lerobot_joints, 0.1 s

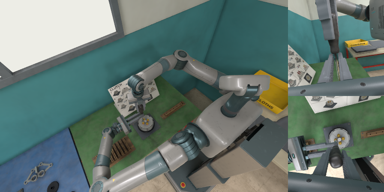R joints 106 -19 -82 79 104 -95 -59, 427 267 300, 0 0 -100, -35 -94 0, 33. L joints 40 81 -62 111 -6 64 -109, 427 269 231, -5 -100 0, -100 5 0, 14. Torso joints 711. Base. Camera -1 473 1065, 53 -30 -80, -57 -82 -8
{"right_j1.pos": 106.1, "right_j2.pos": -18.7, "right_j3.pos": -81.8, "right_j4.pos": 79.3, "right_j5.pos": 104.3, "right_j6.pos": -95.5, "right_j7.pos": -59.5, "right_grip.pos": 25, "left_j1.pos": 40.2, "left_j2.pos": 80.8, "left_j3.pos": -61.9, "left_j4.pos": 110.8, "left_j5.pos": -6.3, "left_j6.pos": 63.5, "left_j7.pos": -109.1, "left_grip.pos": 11, "t1.pos": 711.4, "forward.pos": 0.0, "left.pos": 0.0, "turn_left.pos": 0.0}

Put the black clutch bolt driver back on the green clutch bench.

{"right_j1.pos": 106.1, "right_j2.pos": -18.7, "right_j3.pos": -81.8, "right_j4.pos": 79.3, "right_j5.pos": 104.3, "right_j6.pos": -95.5, "right_j7.pos": -59.5, "right_grip.pos": 0, "left_j1.pos": 40.2, "left_j2.pos": 80.8, "left_j3.pos": -61.9, "left_j4.pos": 110.7, "left_j5.pos": -6.2, "left_j6.pos": 63.6, "left_j7.pos": -109.0, "left_grip.pos": 0, "t1.pos": 711.4, "forward.pos": 0.1, "left.pos": 0.0, "turn_left.pos": 0.0}
